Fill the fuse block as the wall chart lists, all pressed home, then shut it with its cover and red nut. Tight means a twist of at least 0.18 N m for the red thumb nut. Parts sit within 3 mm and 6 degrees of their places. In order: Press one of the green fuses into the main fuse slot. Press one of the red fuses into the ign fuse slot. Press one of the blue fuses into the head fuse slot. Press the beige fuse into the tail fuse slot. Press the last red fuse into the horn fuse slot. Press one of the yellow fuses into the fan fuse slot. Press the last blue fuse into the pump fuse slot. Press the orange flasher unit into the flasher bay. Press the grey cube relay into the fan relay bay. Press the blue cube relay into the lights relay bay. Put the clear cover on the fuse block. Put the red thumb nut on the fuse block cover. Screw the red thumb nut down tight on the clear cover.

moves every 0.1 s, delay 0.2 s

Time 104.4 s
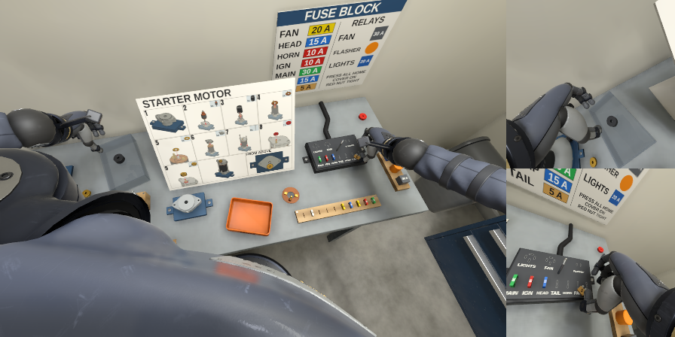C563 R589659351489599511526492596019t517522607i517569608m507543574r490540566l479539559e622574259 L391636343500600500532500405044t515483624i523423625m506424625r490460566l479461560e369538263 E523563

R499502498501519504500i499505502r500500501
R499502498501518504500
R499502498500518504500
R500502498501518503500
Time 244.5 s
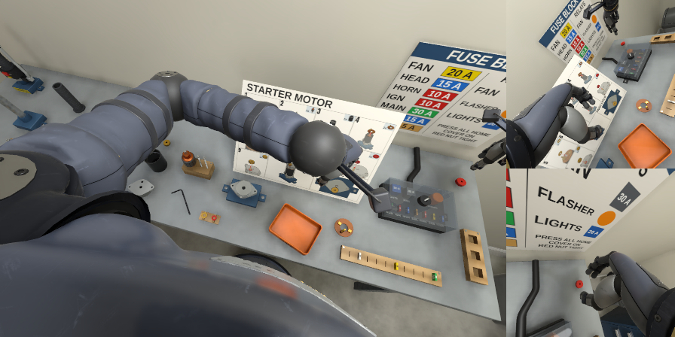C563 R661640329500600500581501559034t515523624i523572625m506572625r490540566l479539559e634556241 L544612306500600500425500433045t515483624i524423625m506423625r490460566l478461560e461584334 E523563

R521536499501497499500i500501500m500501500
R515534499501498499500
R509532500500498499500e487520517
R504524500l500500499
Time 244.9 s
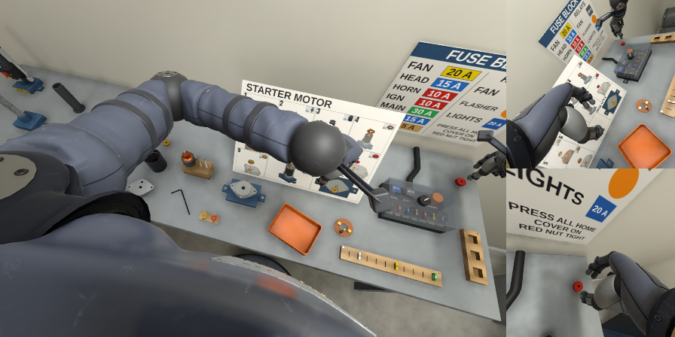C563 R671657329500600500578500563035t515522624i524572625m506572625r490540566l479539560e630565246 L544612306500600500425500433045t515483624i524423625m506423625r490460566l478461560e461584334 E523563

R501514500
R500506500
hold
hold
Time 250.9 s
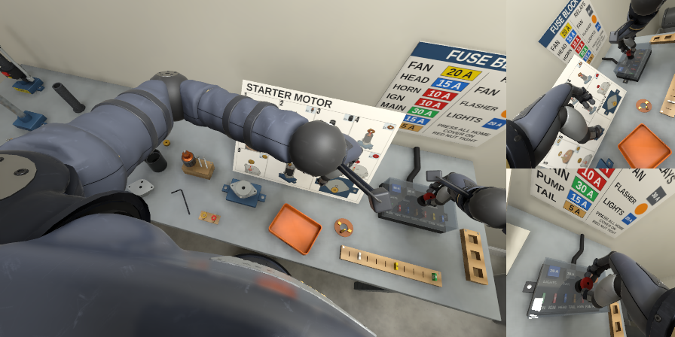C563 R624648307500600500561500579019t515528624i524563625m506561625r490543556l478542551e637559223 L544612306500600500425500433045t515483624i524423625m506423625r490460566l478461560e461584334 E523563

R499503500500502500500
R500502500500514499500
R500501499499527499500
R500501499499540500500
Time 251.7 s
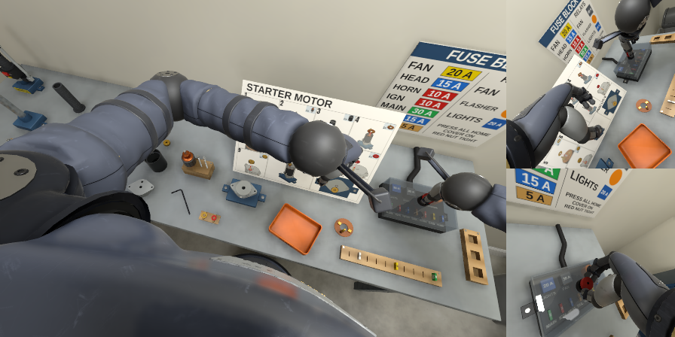C563 R624650307500600500594500534019t515528624i524563625m506561625r490543556l478542551e634565234 L544612306500600500425500433045t515483624i524423625m506423625r490460566l478461560e461584334 E523563

R499501500499550499500
R499501500499532500500
hold
R500501499500502500500
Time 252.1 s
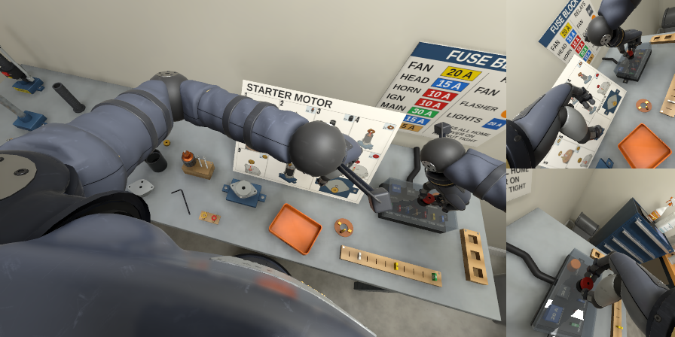C563 R624650306500600500590500457019t514528624i524563625m506561625r490543556l478542551e628572248 L544612306500600500425500433045t515483624i524423625m506423625r490460566l478461560e461584334 E523563

hold
R500501500
Rt501512497i499494499m500494498
Rt500504499i500498499m500498499
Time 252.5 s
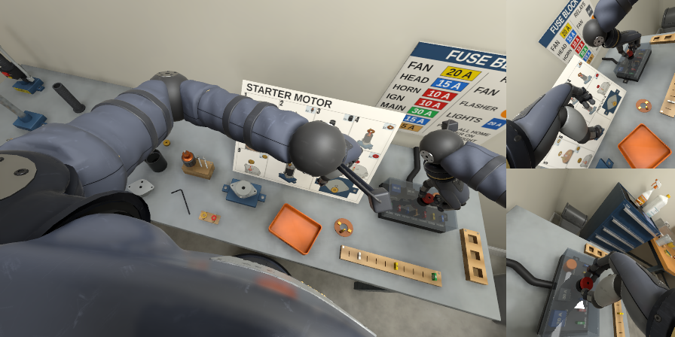C563 R624650306500600500585500447019t515528624i524563625m506561625r490543556l478542551e627573250 L544612306500600500425500433045t515483624i524423625m506423625r490460566l478461560e461584334 E523563

Rt500499500i500501500m500501500
Rt500498500i500502500m500502500
Rt500497500i500503500m500503500
Rt500496500i500504500m500504500
Rt500491500i500509500m500512500r500498504l501498502
R500499500t500493500i500508500m500511500r500499503l500499503
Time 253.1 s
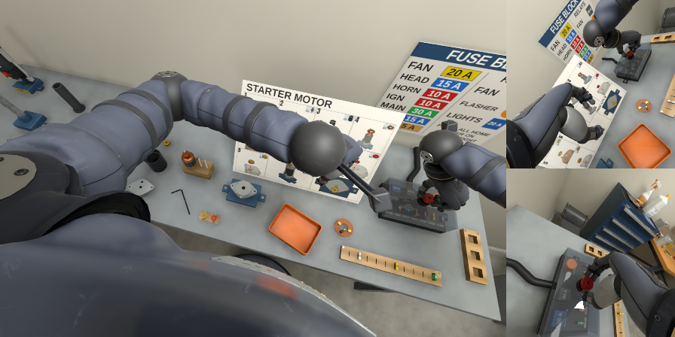C563 R624650306500600500585500448025t515525624i524566625m506564625r490543556l478542551e627573250 L544612306500600500425500433045t515483624i524423625m506423625r490460566l478461560e461584334 E523563

Ri499506500r500498506l500498506
Rr500499504
Rr500500504l500500503
Rr500500502l501500502
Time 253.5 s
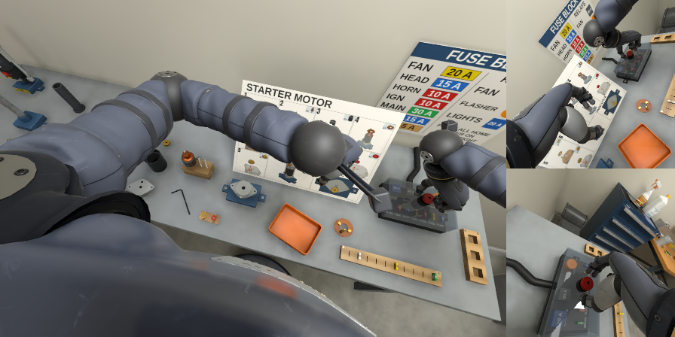C563 R624650306500600500585500448042t515518624i524575625m506576625r490541561l478540556e627573250 L544612306500600500425500433045t515483624i524423625m506423625r490460566l478461560e461584334 E523563

Rr500500502
Rr500500502
Rr500500502l500500501
R501500499500498500500r500499501
R508500497500492500500e505493494
R515501496500485500500
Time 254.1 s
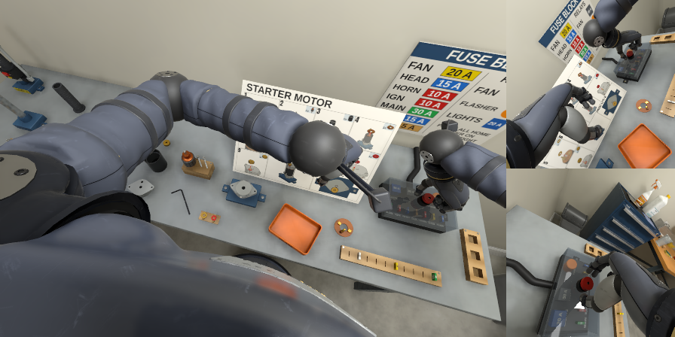C563 R624650306500600500585500448043t515517624i523576625m506576625r490541565l479539559e627573250 L544612306500600500425500433045t515483624i524423625m506423625r490460566l478461560e461584334 E523563

R515501502500482500500
R513500508500482500500
R512500509500482500500t502506500
R512501507500482500500t503509500
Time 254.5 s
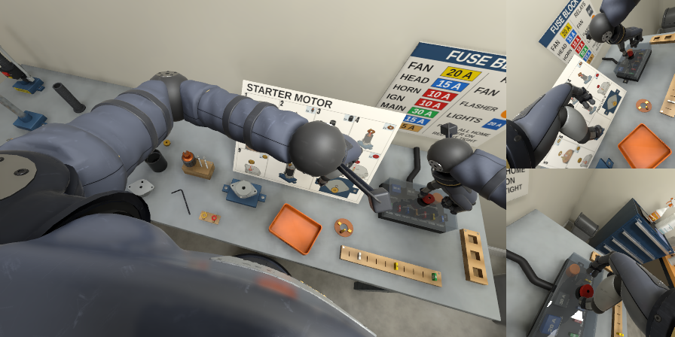C563 R629650307500600499595500468050t513511624i523576625m506576625r490540566l478539559e630571246 L544612306500600500425500433045t515483624i524423625m506423625r490460566l478461560e461584335 E523563

R512501501500482499500t502511500
R510500496500482499500t500512500
R506500491500481500500t496511500e508490481
R502501489500481500500t493508499
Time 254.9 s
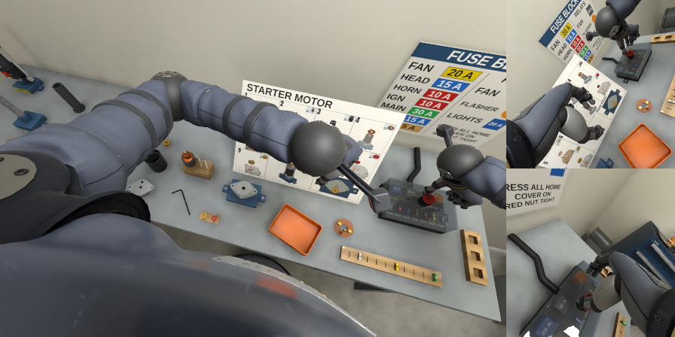C563 R633650309500600499600500495046t520515625i523576625m506576625r490540566l478539559e631568242 L544612306500600500425500433045t515483624i524423625m506423625r490460566l478461560e461584334 E523563

R499501488500481500500t489505499
R494501490500481500500t487498500
R490502495500481500500t489492501
R487502501500481500500t492489501
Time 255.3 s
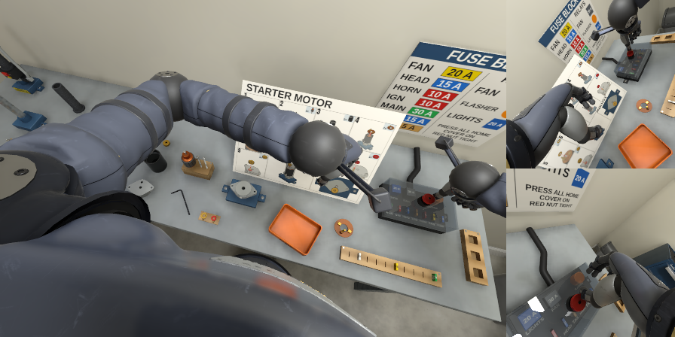C563 R634650307500600500598500519032t521529623i523576625m506576625r490540566l478539559e634565234 L544612306500600500425500433045t515483624i524423625m506423625r490460566l478461560e461584334 E523563

R486501508500481500500t497488501
R488500513500481500500t500491501
R489499516500481501500t504493501e500496505
R491499517500482501500t508496501
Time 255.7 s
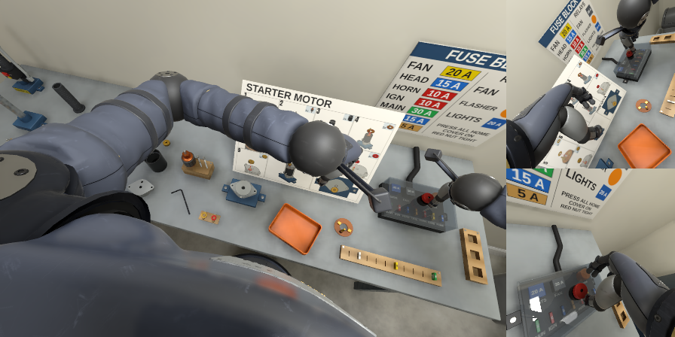C563 R629650308501600500587499549042t506519623i523576625m506576625r490540566l478539559e635564230 L544612306500600500425500433045t515483624i524423625m506423625r490460566l478461560e461584334 E523563

R495499517501482500500t511501501
R500499515501483500500t512506501
R507499510501488500500t510510500
R512499504500493500500t506513500
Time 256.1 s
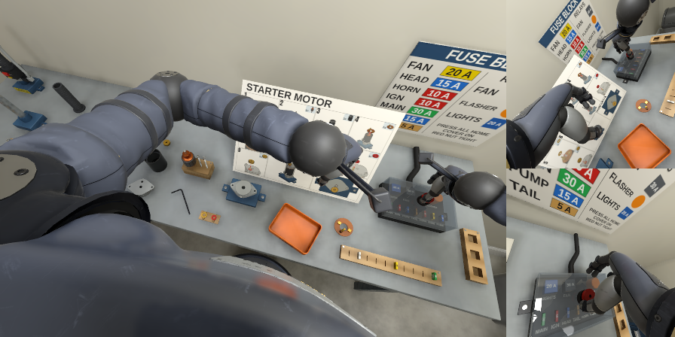C563 R626650313500600500573500569054t509507624i523576625m506576625r490540566l478539559e635562231 L544612306500600500425500433045t515483624i524423625m506423625r490460566l478461560e461584335 E523563

R515500497t501513499
R515500492t496513499
R512501487t493509499
R509501484t487505500
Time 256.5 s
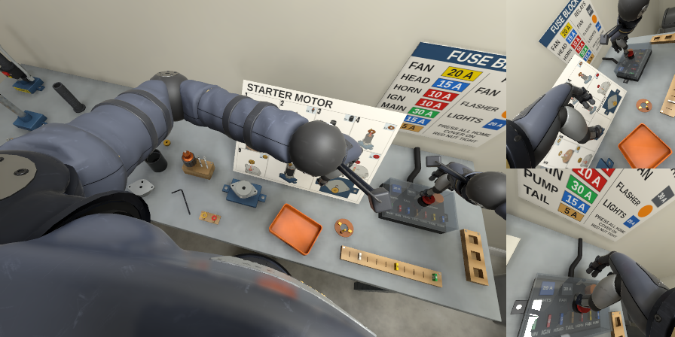C563 R629650315500600500563500578045t528516624i523576625m506576625r490540566l478539559e636561229 L544612306500600500425500433045t515483624i524423625m506423625r490460566l478461560e461584334 E523563

R502502484t485497501
R495503486t485490502
R489503493t488483502
R484502501t493480503
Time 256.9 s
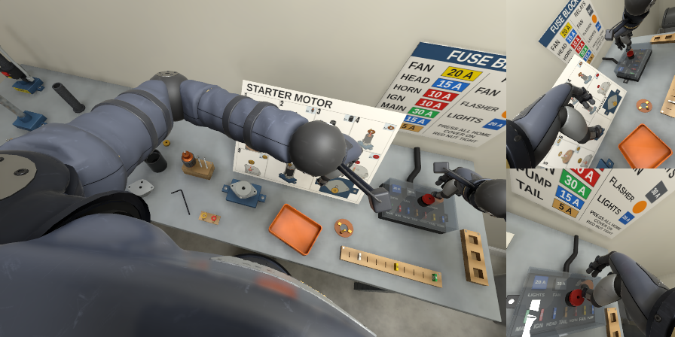C563 R631650310501600500564500577026t518535621i523576625m506576625r490540566l478539559e636560224 L544612306500600500425500433045t515483624i524423625m506423625r490460566l478461560e460584334 E523563

R484501508t499481502e499501512
R487501513t506486502
R494500515t510493501
R501500514t512501501 L499500501
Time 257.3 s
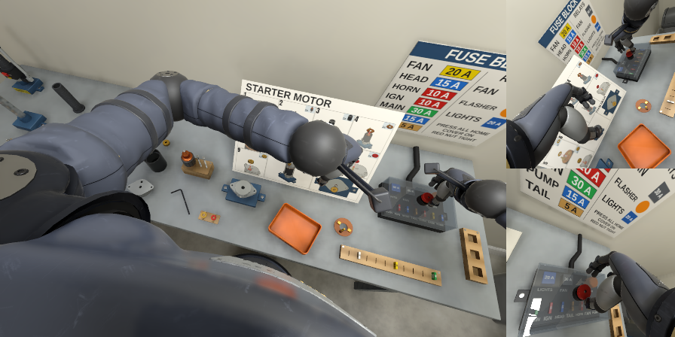C563 R626650311500600500563500578049t502512623i523576625m506576625r490540566l478539559e636561227 L544612306500600500425500433045t515483624i524423625m506423625r490460566l478461560e461584335 E523563

R508499509t511507501
R512499504t508512501
R515500497t504515500 L501500500
R516500492t499517500
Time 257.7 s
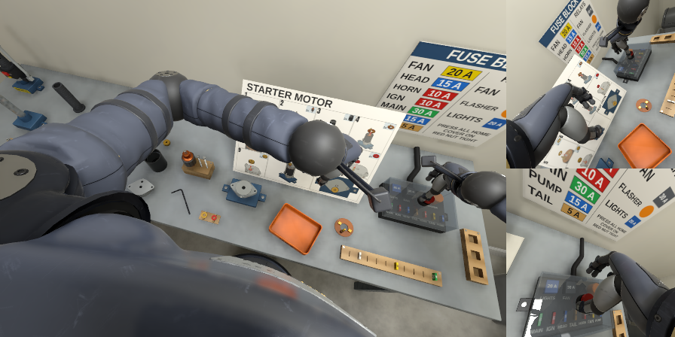C563 R627650315500600499563500578058t517503624i523576625m506576625r490540566l478539559e636561230 L544612306500600500425500433045t515483624i524423625m506423625r490460566l478461560e461584335 E523563

R514500489t495518499
R511500487t489519499
R507501488t485518499
R503501489t483514499 L503500499
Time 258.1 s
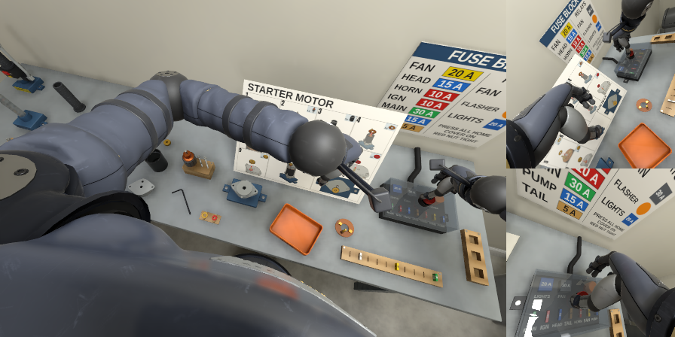C563 R630650312500600500563500577049t531512624i523576625m506576625r490540566l478539559e637561227 L544612306501600500425500433045t515483624i524423625m506423625r490460566l478461560e462584334 E523563

R500501492t480511499
R497501495t478507499
R495502491t477504498
R494502485t478502498
